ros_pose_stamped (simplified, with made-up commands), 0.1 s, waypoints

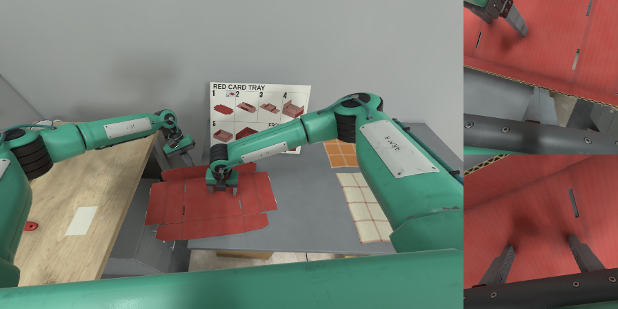R 483 2 875, 0 0 -100, -15 -99 0, 80. L 589 127 914, -38 -35 -86, -14 94 -32, 0. Base. Head -4 50. Camera 131 -5 1526, 63 -5 -77, -8 -100 0
right_pose: {position: {x: 0.4826, y: 0.0018, z: 0.8748}, orientation: {x: -0.997, y: 0.073, z: 0.001, w: 0.000}}
right_gripper: {position: 0.0801}
left_pose: {position: {x: 0.5889, y: 0.1274, z: 0.9136}, orientation: {x: 0.036, y: -0.963, z: 0.175, w: 0.203}}
left_gripper: {position: 0.0000}
base: {forward: 0.0000, left: 0.0000, turn_left: 0.000}
head: {pan: -0.076, tilt: 0.878}

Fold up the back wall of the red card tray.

right_pose: {position: {x: 0.4843, y: 0.0011, z: 0.8661}, orientation: {x: -0.997, y: 0.075, z: 0.002, w: 0.006}}
right_gripper: {position: 0.0800}
left_pose: {position: {x: 0.5791, y: 0.1257, z: 0.9176}, orientation: {x: 0.053, y: -0.962, z: 0.175, w: 0.202}}
